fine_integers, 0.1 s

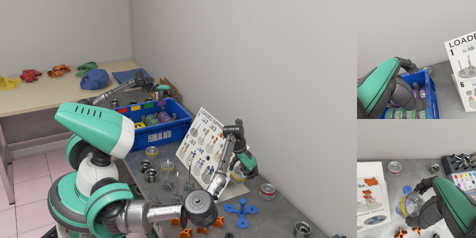R 621 -175 208, -13 30 -94, 75 -59 -29, 60, tips 15 9 125, 24 84 125, 6 85 125, -10 43 56, -22 42 51. L 559 407 269, 25 -15 -96, -94 -27 -20, 74, tips 15 -3 125, 23 -91 126, 6 -92 125, -10 -40 66, -22 -39 59. Base. Camera -87 -1046 1059, 38 79 -49, 90 -43 1
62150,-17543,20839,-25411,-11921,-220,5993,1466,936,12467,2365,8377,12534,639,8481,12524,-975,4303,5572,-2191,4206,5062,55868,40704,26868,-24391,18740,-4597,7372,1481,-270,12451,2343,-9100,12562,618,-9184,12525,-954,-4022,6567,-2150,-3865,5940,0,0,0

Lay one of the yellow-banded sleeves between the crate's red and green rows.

60053,-12744,24424,-23488,-10834,-211,4497,1530,2863,12266,2269,7360,12449,634,7442,12339,-987,4244,5598,-2138,4168,5090,55657,34670,27892,-24694,18187,-5192,7421,1494,-274,12447,2340,-9119,12560,616,-9178,12530,-961,-4013,6562,-2139,-3913,5926,0,19,2
